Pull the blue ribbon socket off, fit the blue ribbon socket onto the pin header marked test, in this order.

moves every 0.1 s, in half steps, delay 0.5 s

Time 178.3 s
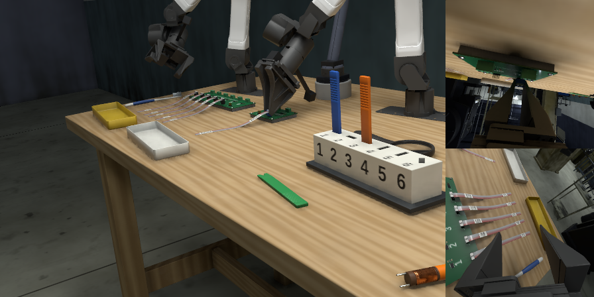C517 R455553637476555420421441483075 L521576569433564463553508416016

L512468508
L522456515
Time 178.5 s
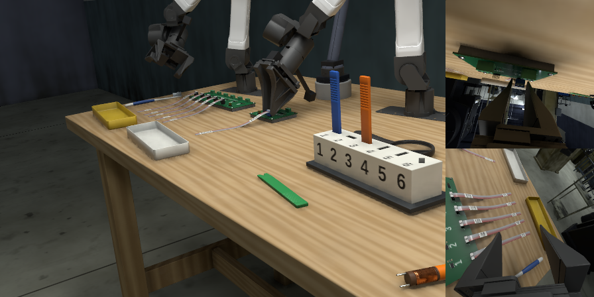C517 R455553637476555420421441483075 L521576569433564464553508416034

L531442521
L539430527
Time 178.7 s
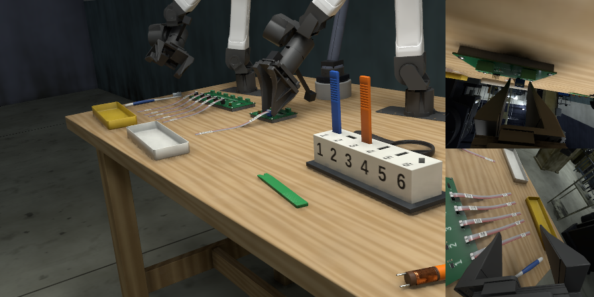C517 R455553637476555420421441483075 L521576569433564463553508416034

L539428525
L533436521
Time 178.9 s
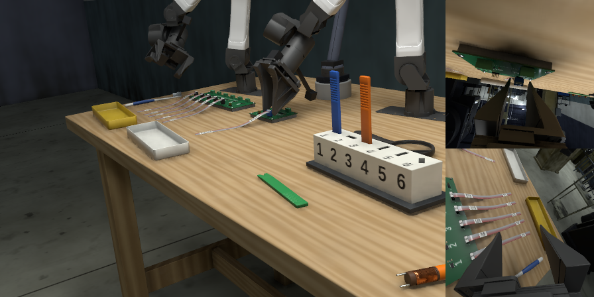C517 R455553637476555420421441483075 L522575569433564464553508416034

L524452513
hold
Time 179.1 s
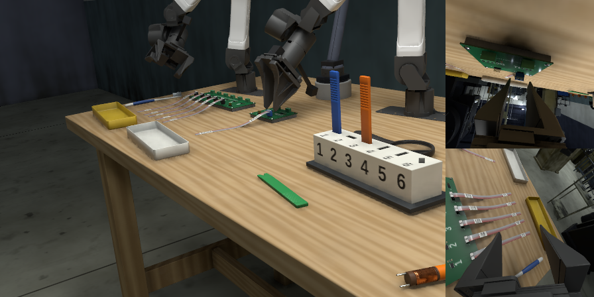C517 R455553637476555420421441483075 L523572570433565464553508416034

hold
hold
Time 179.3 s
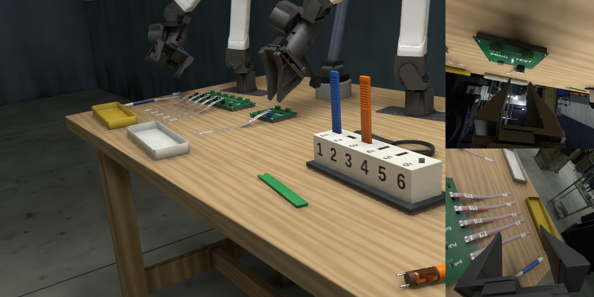C517 R455553637476555420421441483075 L526566572433565464553508416034

hold
hold
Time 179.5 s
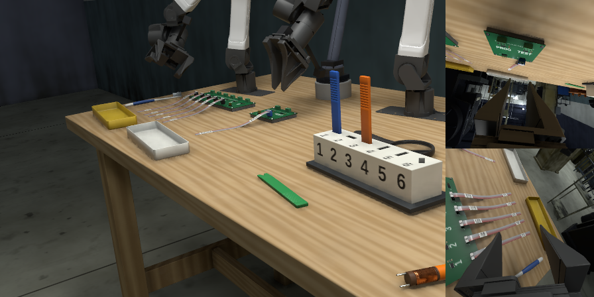C517 R455553637476555420421441483075 L529561574433565464553509416034

hold
hold
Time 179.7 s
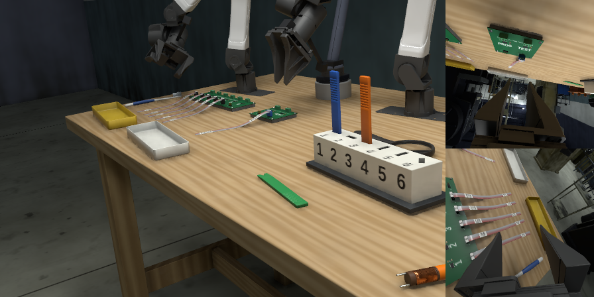C517 R455553637476555420421441483075 L531558575433565464553508416034

hold
hold
